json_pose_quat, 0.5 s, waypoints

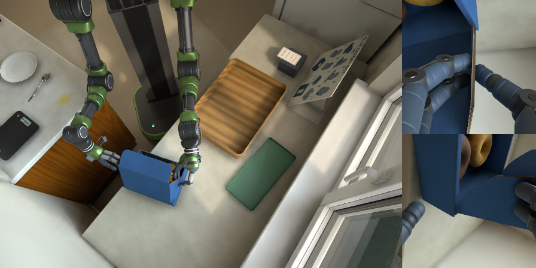R 622 -272 936, 60 61 -52, 15 56 82, 95, tips 0 -56 145, 12 55 147, -12 56 147. L 790 -17 981, 46 -60 -65, 86 50 13, 0, tips 0 11 144, 12 -5 145, -12 -4 146. Base. Camera 1046 44 2120, -36 8 -93, 28 96 -3
{"right": {"position": [0.622, -0.272, 0.936], "rotation": [0.247, 0.213, 0.847, 0.420], "gripper": 0.095, "thumb": [0.000, -0.056, 0.145], "index": [0.012, 0.055, 0.147], "middle": [-0.012, 0.056, 0.147]}, "left": {"position": [0.790, -0.017, 0.981], "rotation": [0.387, 0.476, 0.775, -0.152], "gripper": 0.000, "thumb": [0.000, 0.011, 0.144], "index": [0.012, -0.005, 0.145], "middle": [-0.012, -0.004, 0.146]}, "base": [0.000, 0.000, 0.000]}

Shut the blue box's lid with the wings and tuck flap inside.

{"right": {"position": [0.618, -0.252, 0.918], "thumb": [0.000, -0.057, 0.145], "index": [0.012, 0.056, 0.147]}, "left": {"position": [0.760, -0.026, 0.961], "rotation": [0.456, 0.405, 0.779, -0.148], "thumb": [0.000, 0.004, 0.142], "index": [0.012, 0.000, 0.143], "middle": [-0.012, 0.000, 0.144]}}
